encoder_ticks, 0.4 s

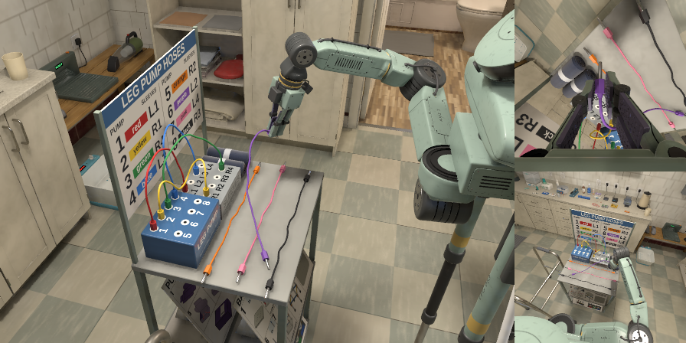R joints 88 109 -67 105 108 -92 -21, 660 -219 183, 26 -1 -96, -69 70 -20, 15. Torso joints 598. Camera 479 859 858, 17 -78 -60, -98 -20 -1
3045,3291,1288,3248,3282,1000,1804,15,598

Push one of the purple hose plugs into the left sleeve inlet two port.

3055,3254,1300,3338,3239,1140,2012,6,598
